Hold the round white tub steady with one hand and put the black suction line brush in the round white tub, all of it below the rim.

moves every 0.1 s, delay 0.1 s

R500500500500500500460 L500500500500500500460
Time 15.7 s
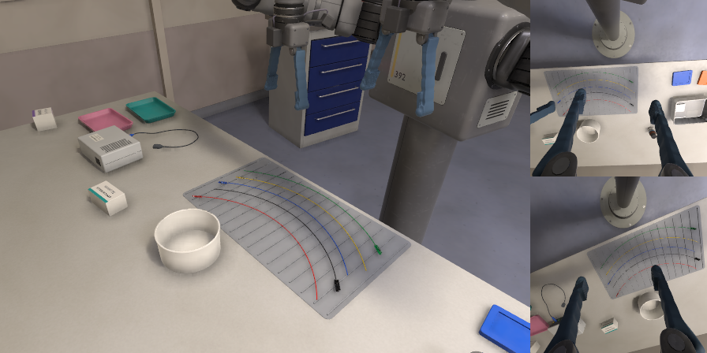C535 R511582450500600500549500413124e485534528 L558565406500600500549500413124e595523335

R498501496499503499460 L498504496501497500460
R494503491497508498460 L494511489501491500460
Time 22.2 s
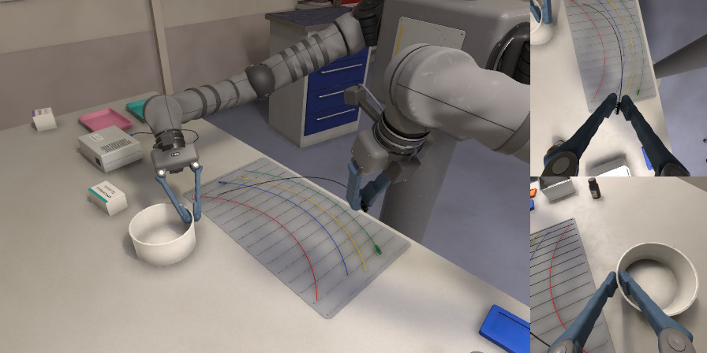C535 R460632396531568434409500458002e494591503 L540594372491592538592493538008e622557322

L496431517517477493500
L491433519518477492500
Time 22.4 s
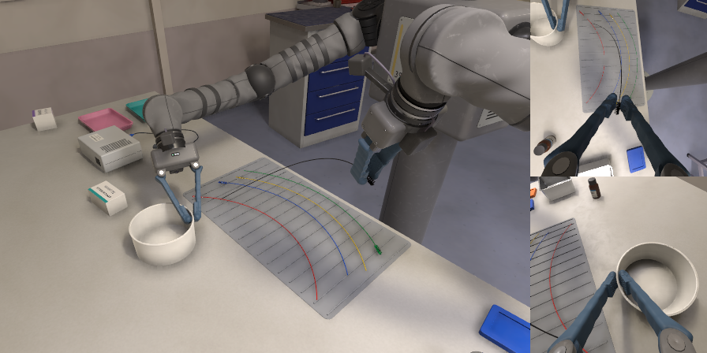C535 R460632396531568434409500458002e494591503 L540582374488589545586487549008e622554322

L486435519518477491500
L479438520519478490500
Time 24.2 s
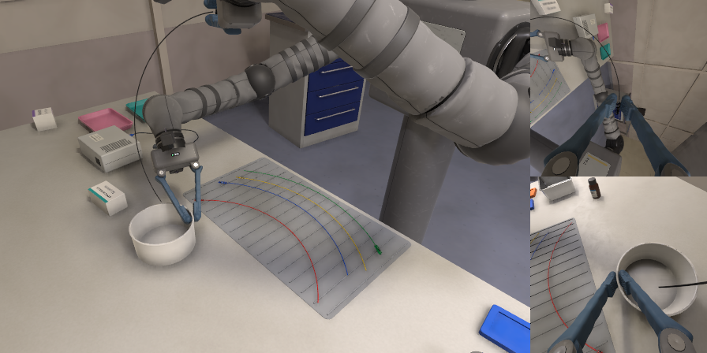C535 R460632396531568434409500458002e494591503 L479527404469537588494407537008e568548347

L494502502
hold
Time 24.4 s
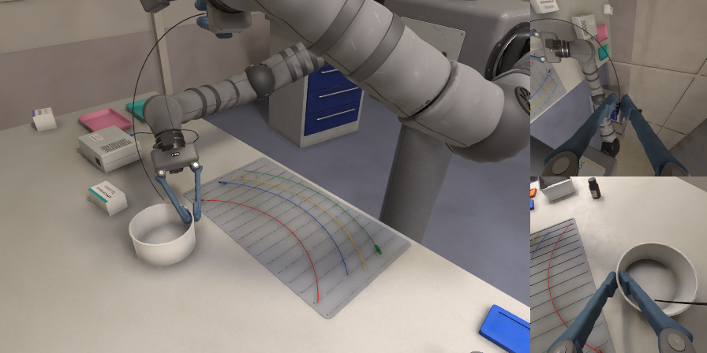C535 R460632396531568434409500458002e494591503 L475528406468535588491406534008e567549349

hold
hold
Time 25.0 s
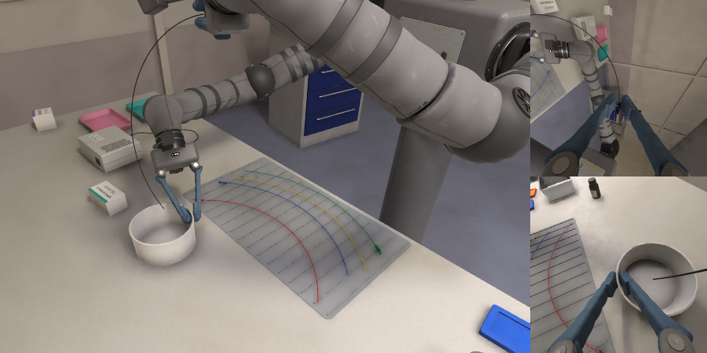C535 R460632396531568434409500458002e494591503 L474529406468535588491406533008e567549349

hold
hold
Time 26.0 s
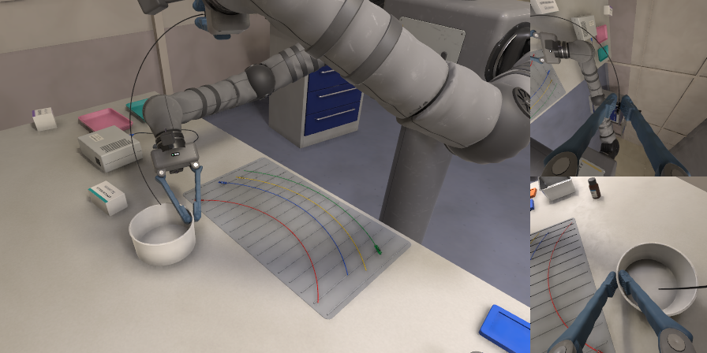C535 R460632396531568434409500458002e494591503 L474529406468535588491406534008e567549349

hold
hold
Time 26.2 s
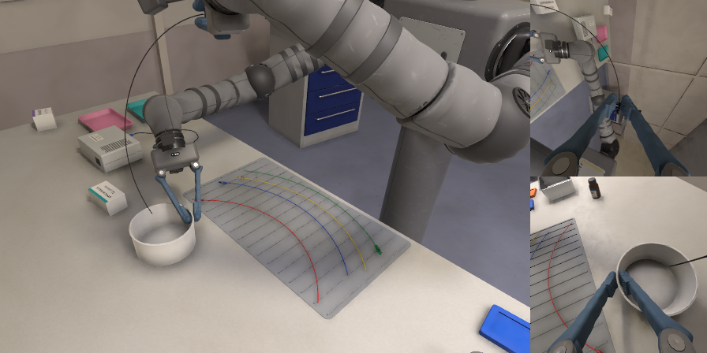C535 R460632396531568434409500458002e494591503 L474529406468535588491406534008e567549349

hold
hold
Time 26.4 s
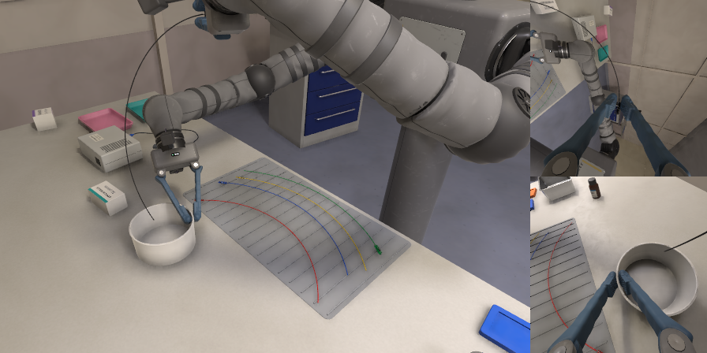C535 R460632396531568434409500458002e494591503 L474529406468535588491406534008e567549349

hold
hold
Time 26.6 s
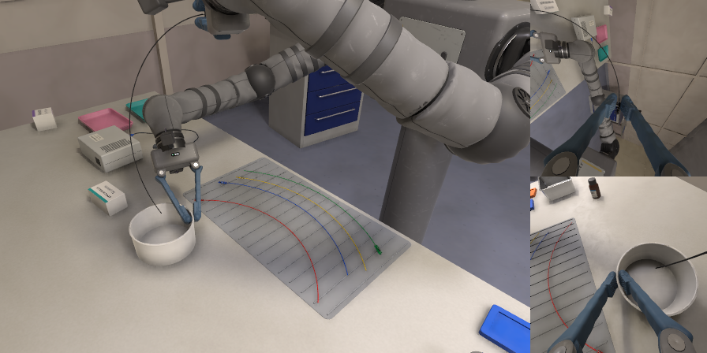C535 R460632396531568434409500458002e494591503 L474529406468535588491406534008e567549349

hold
hold
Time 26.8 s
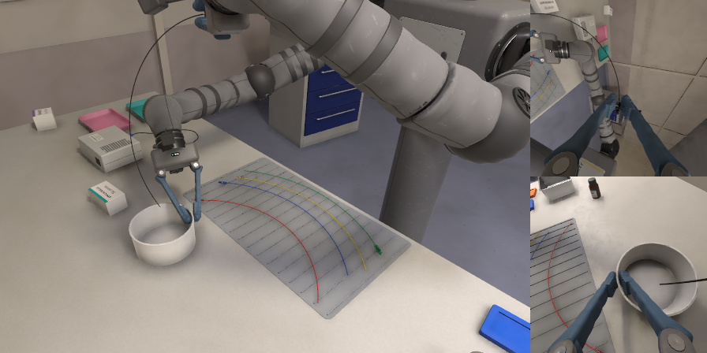C535 R460632396531568434409500458002e494591503 L474529406468535588491406534008e567549349

hold
hold
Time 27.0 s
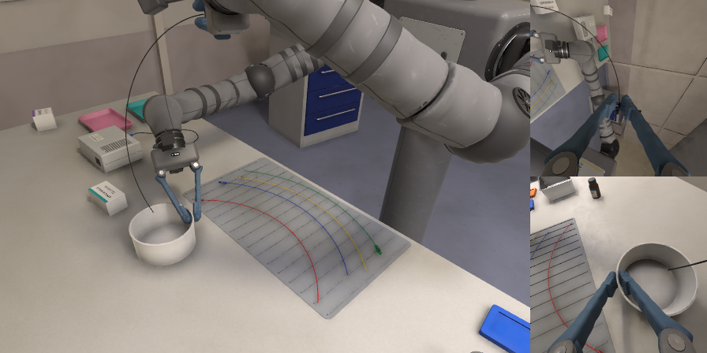C535 R460632396531568434409500458002e494591503 L474529406468535588491406534008e567549349

hold
hold
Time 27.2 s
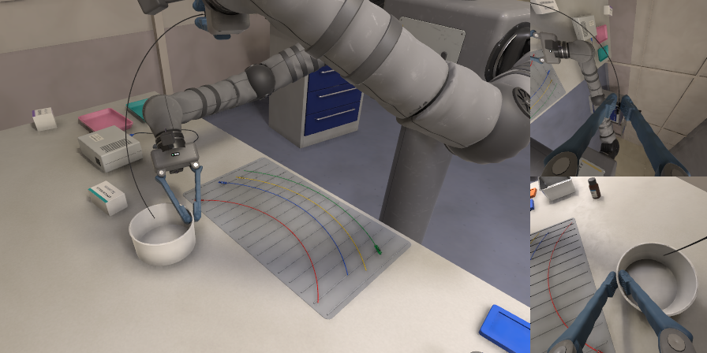C535 R460632396531568434409500458002e494591503 L474529406468535588491406534008e567549349

hold
hold
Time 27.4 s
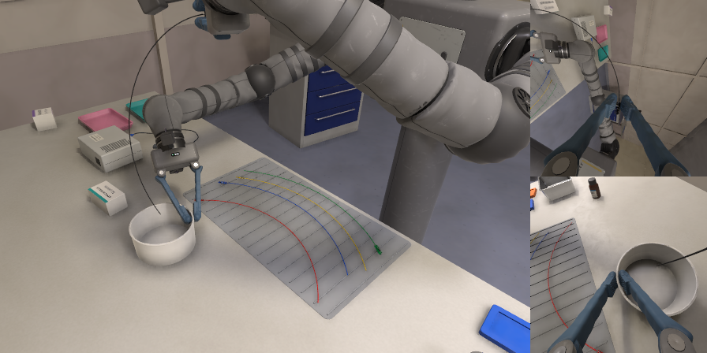C535 R460632396531568434409500458002e494591503 L474529406468535588491406534008e567549349

hold
hold
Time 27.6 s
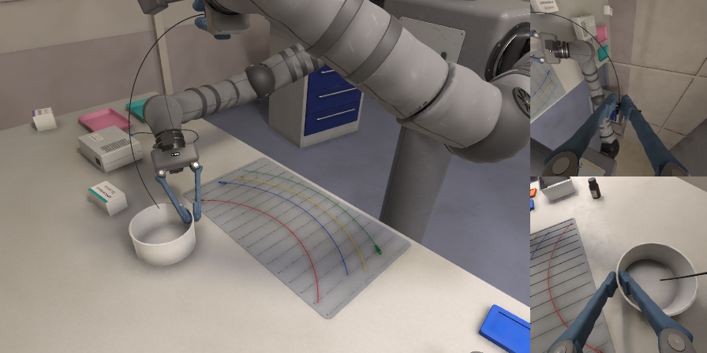C535 R460632396531568434409500458002e494591503 L474529406468535588491406534008e567549349

hold
hold
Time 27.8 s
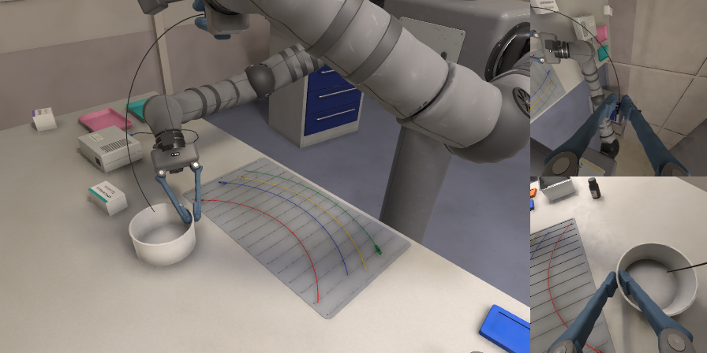C535 R460632396531568434409500458002e494591503 L474529406468535588491406534008e567549349

hold
hold
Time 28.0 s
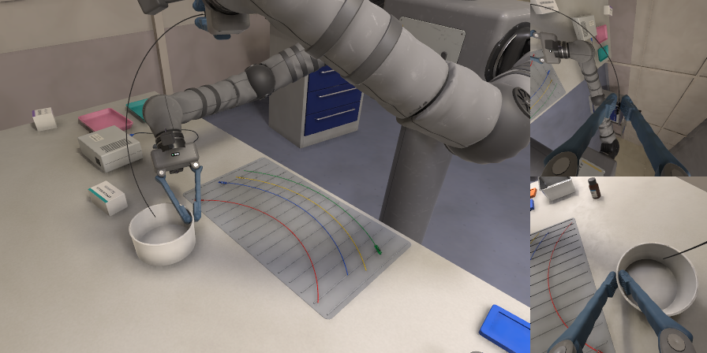C535 R460632396531568434409500458002e494591503 L474529406468535588491406534008e567549349

hold
hold
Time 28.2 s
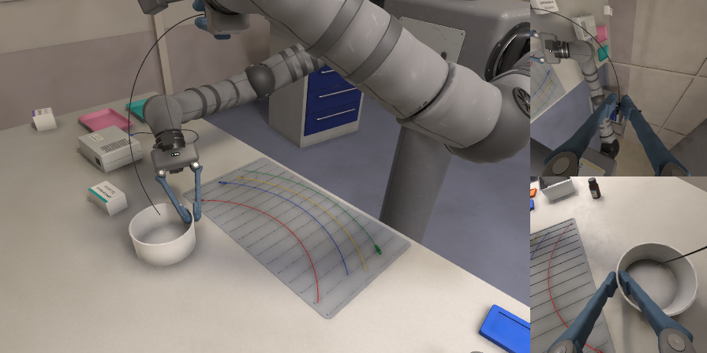C535 R460632396531568434409500458002e494591503 L474529406468535588491406534008e567549349

hold
hold
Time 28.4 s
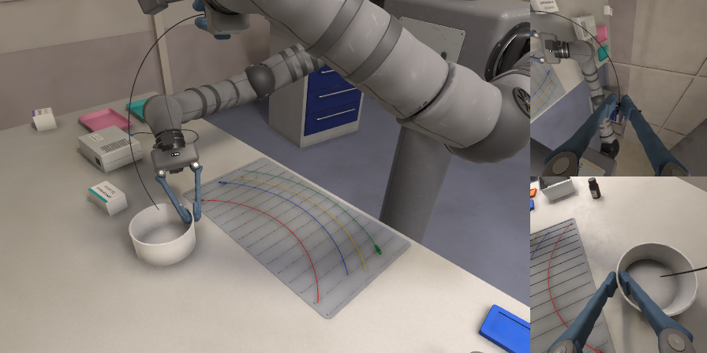C535 R460632396531568434409500458002e494591503 L474529406468535588491406534008e567549349

hold
hold
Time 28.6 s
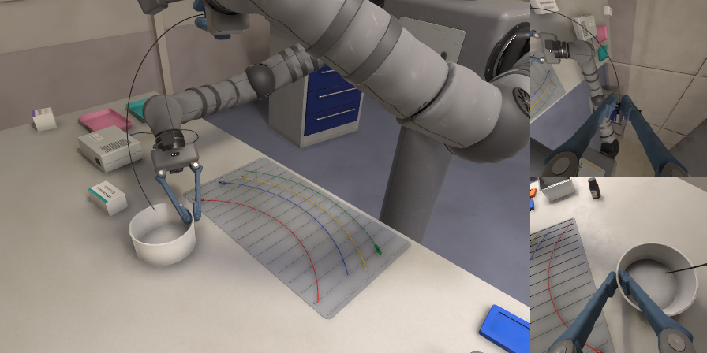C535 R460632396531568434409500458002e494591503 L474529406468535588491406534008e567549349

hold
hold
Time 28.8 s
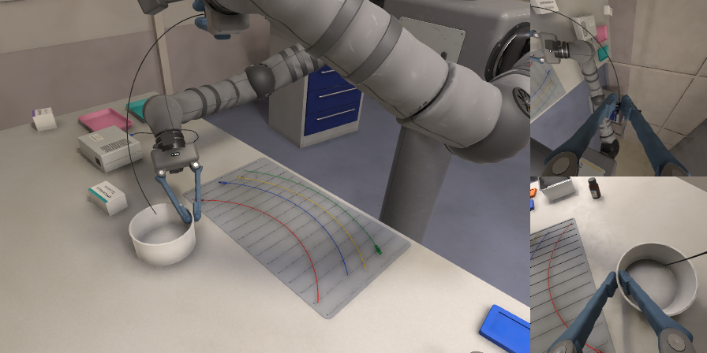C535 R460632396531568434409500458002e494591503 L474529406468535588491406534008e567549349

hold
hold
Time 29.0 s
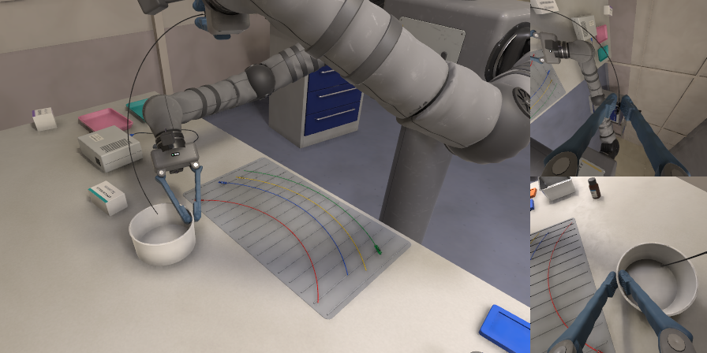C535 R460632396531568434409500458002e494591503 L474529406468535588491406534008e567549349

hold
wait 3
L499507500
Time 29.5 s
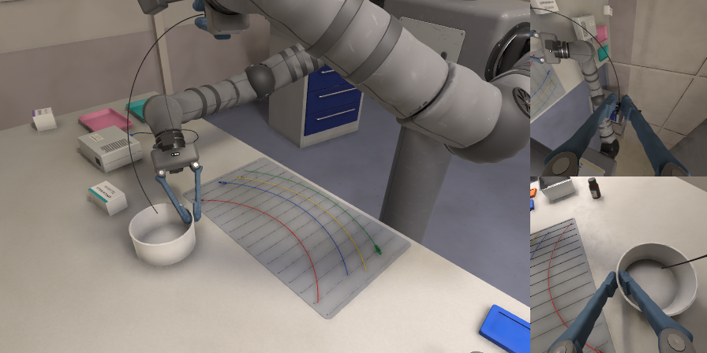C535 R460632396531568434409500458002e494591503 L474529406468535588491406534008e567549349

L499514499498500500500
L500522498494501499500
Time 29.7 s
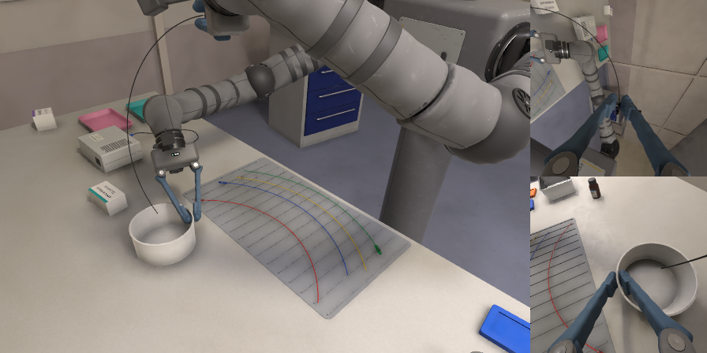C535 R460632396531568434409500458002e494591503 L474530406468535588491406534008e567549349

L503524497489502499500
L508522495483504499500
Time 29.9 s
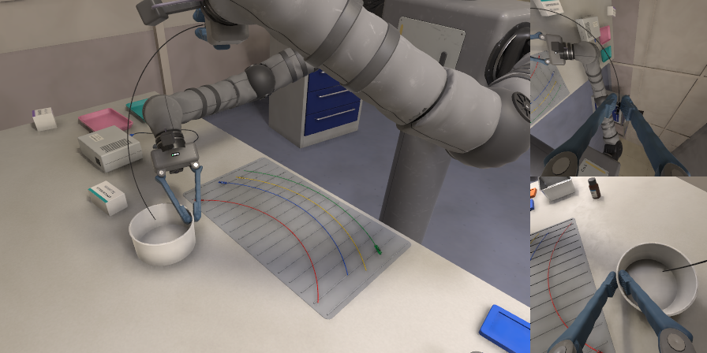C535 R460632396531568434409500458002e494591503 L474534405468538587490408537008e567550349

L512518493478505499500
L517517491475505497500
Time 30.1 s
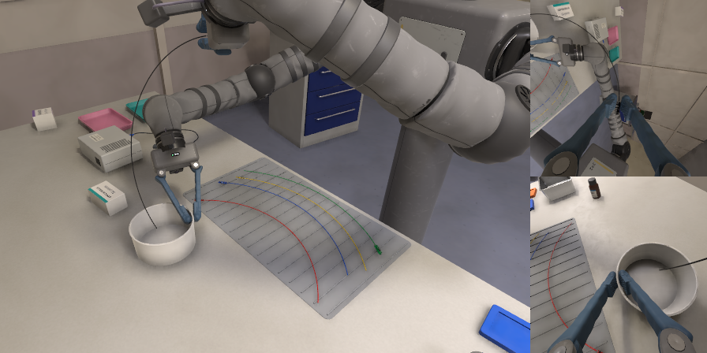C535 R460632396531568434409500458002e494591503 L475538405470547583491412546008e568549348

L520519490474503494500
L523524487478499490500
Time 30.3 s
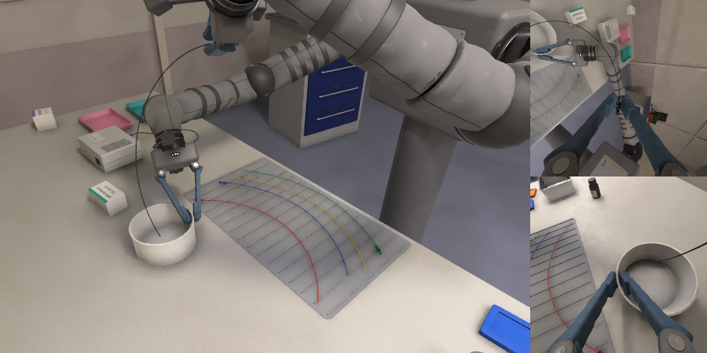C535 R460632396531568434409500458002e494591503 L478540403474559576491420559008e568543348

L523527485484493486500
L519527485493488482500
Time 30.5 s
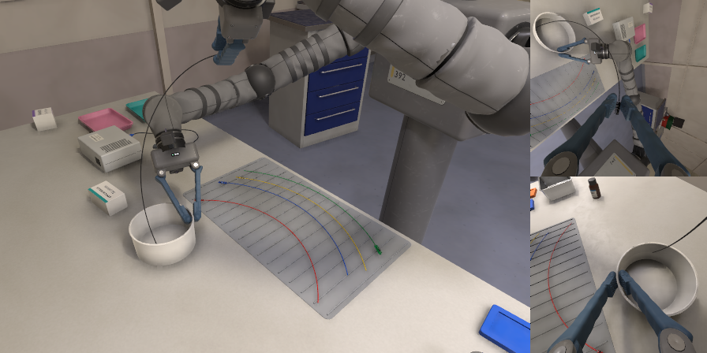C535 R460632396531568434409500458002e494591503 L482545401477570567486429569008e570539347

L513524487501485481500
L507520490507484481500e503517494
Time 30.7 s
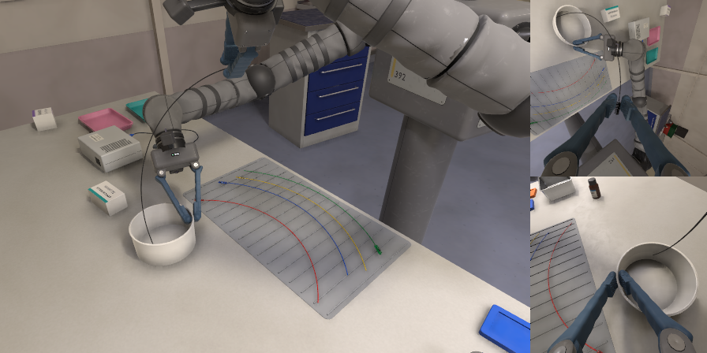C535 R460632396531568434409500458002e494591503 L485549398479575563473434570008e572538345

L504517492511484482500e502520495
L502513494513485483500
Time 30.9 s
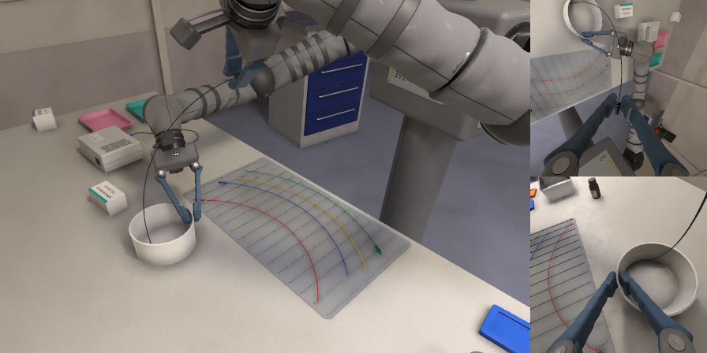C535 R460632396531568434409500458002e494591503 L486552397481574564462434565008e573540344

L501512494514485483500
L499511495515486483500
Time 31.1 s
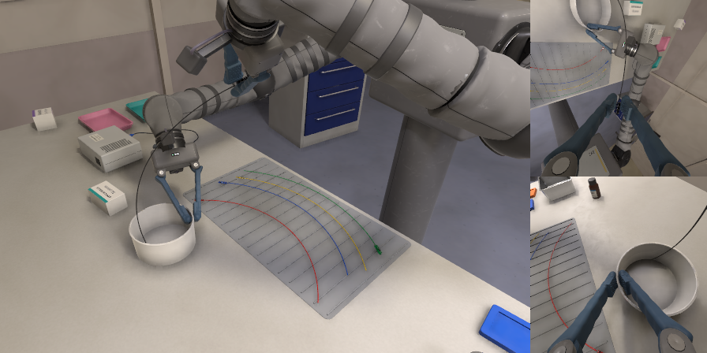C535 R460632396531568434409500458002e494591503 L487555396482571569447434554008e574544343

L498510496516486482500
L497509497516487482500
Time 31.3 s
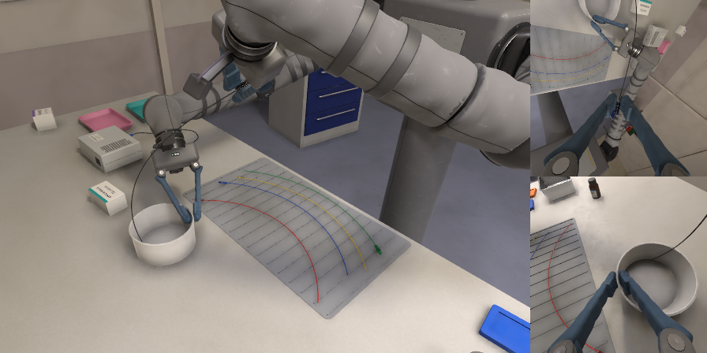C535 R460632396531568434409500458002e494591503 L487557395483566573436436543008e574547343

L497509497516488482500
L497509498516489482500
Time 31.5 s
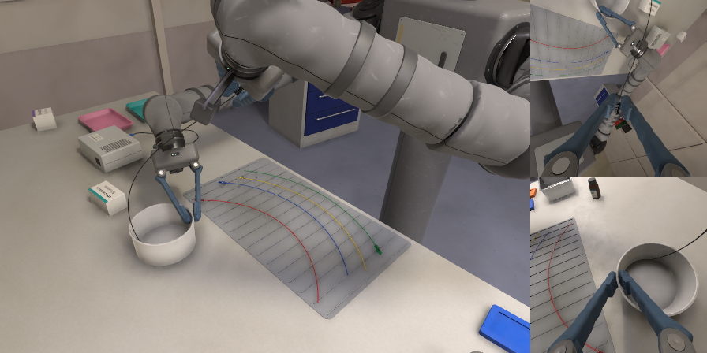C535 R460632396531568434409500458002e494591503 L486558394484560578426440531008e574550342

L496509498516489481500
L495508499516490481500
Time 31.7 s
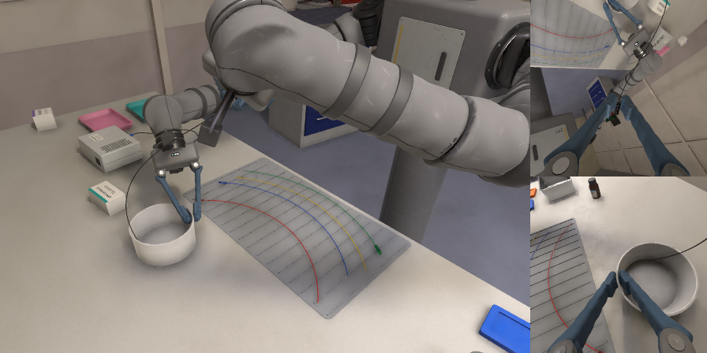C535 R460632396531568434409500458002e494591503 L486560394485556582420444523008e574553343

L495507499516490481500
L494508499516490480500
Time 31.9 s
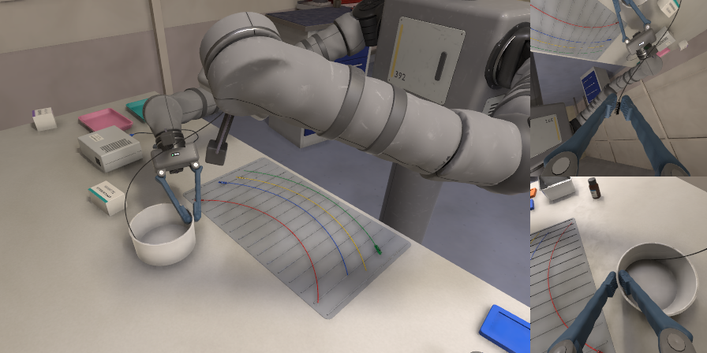C535 R460632396531568434409500458002e494591503 L485561394486548587412454510008e573556343

L494507500516491480500
L492507500515491479500
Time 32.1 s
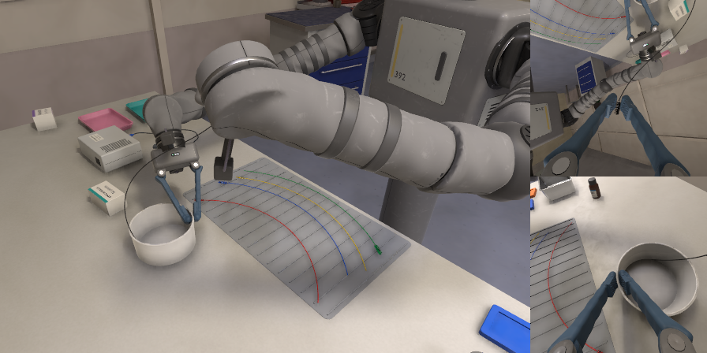C535 R460632396531568434409500458002e494591503 L484563393486541590406465501008e573560344

L491508502513492478500
L490507502512492477500
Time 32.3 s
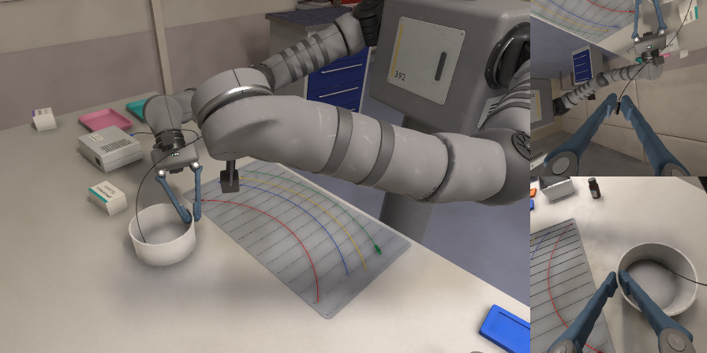C535 R460632396531568434409500458002e494591503 L483564393486534593403477493008e572562345

L489508503510492477500
L487508504507491476500
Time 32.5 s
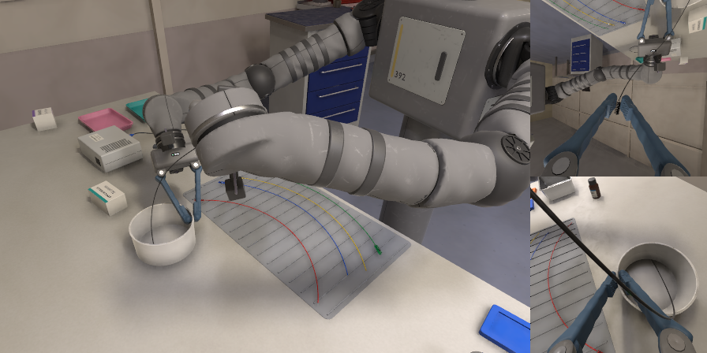C535 R460632396531568434409500458002e494591503 L481565394486530594401492488008e571564346

L485508505503490476500
L483507505498489476500
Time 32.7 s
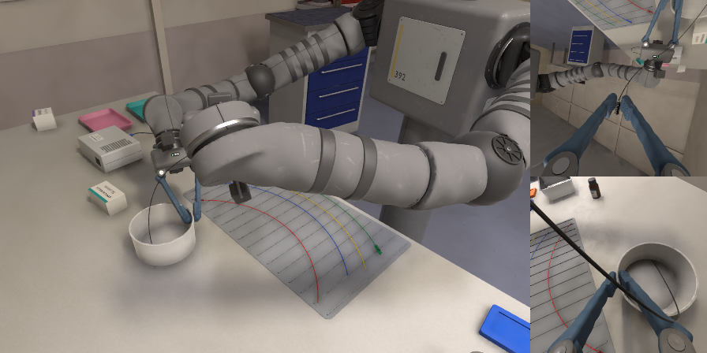C535 R460632396531568434409500458002e494591503 L479567394485528595402507483008e569565348

L482508506493488477500
L480508506488487480500
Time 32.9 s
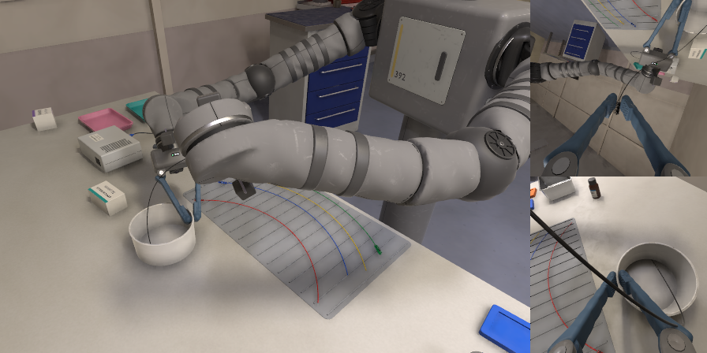C535 R460632396531568434409500458002e494591503 L476568395483531594405520476008e567564349

L478509506484487483500
L476509506480488488500
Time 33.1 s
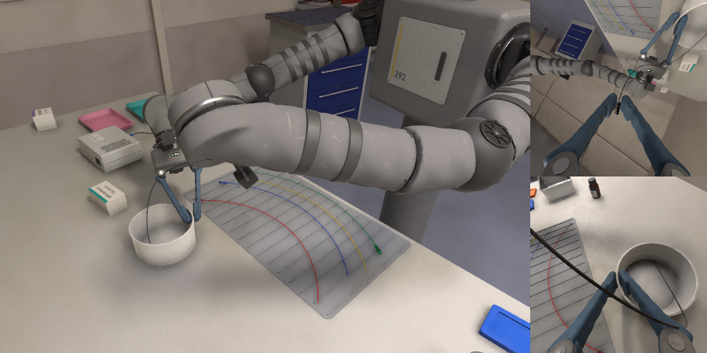C535 R460632396531568434409500458002e494591503 L472569396481540590410530468008e566561351

L474509505477490492500
L473511502476493498500
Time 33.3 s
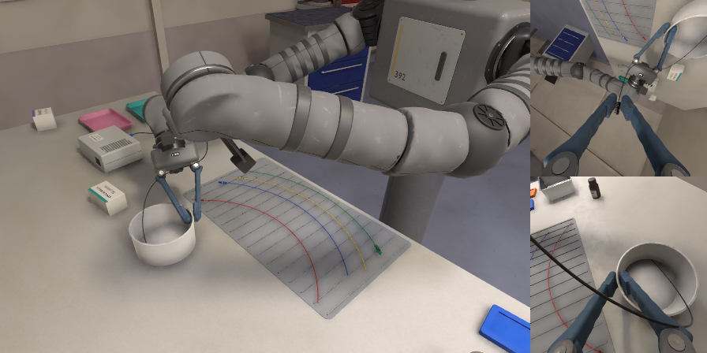C535 R460632396531568434409500458002e494591503 L468571398479552583415532458008e564557352

L472512500475496503500
L472515497476500509500
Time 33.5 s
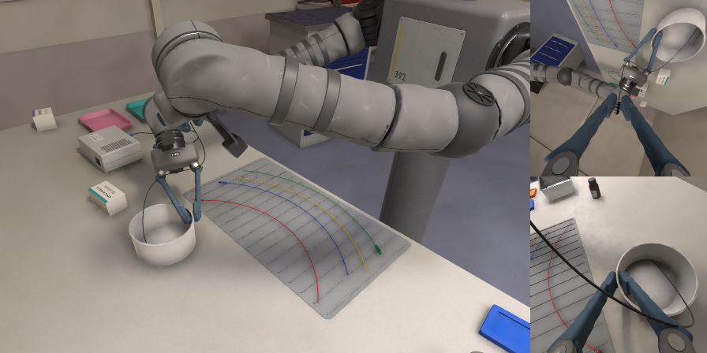C535 R460632396531568434409500458002e494591503 L463573398476563574417527451008e561552356

L472516495478504514500
L474520492480508517500
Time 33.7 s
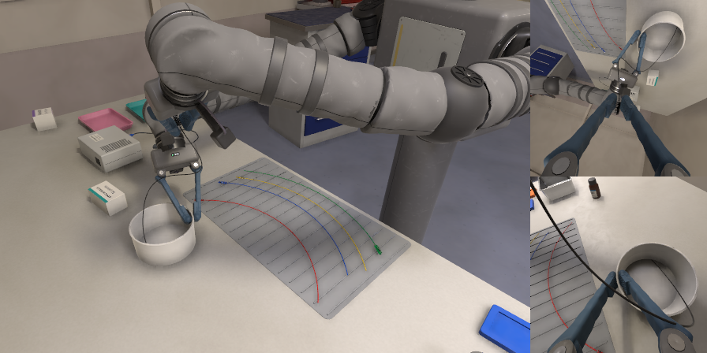C535 R460632396531568434409500458002e494591503 L459575398473572564416515448008e558548359

L475523492482510519500
L477528491484511519500
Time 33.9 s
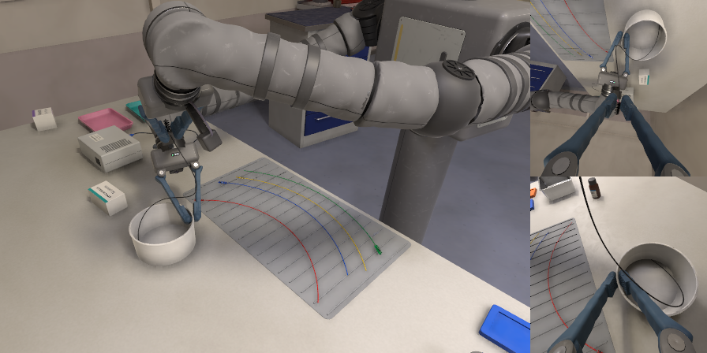C535 R460632396531568434409500458002e494591503 L454579396469576557412500452008e556547362

L479533492485511519500
L481537492486510517500
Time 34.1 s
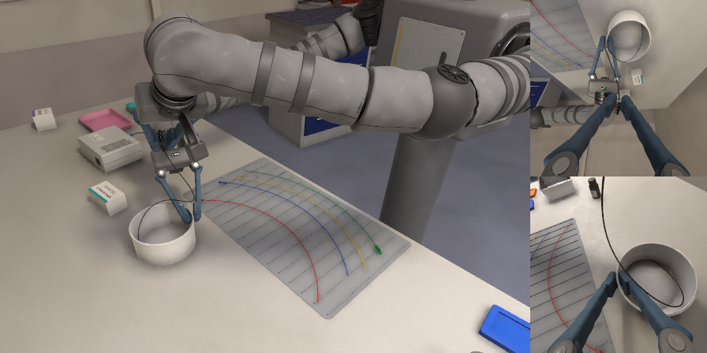C535 R460632396531568434409500458002e494591503 L450584395464577552410486459008e556548363

L483541493487510516500
L485544494487508514500e502529499
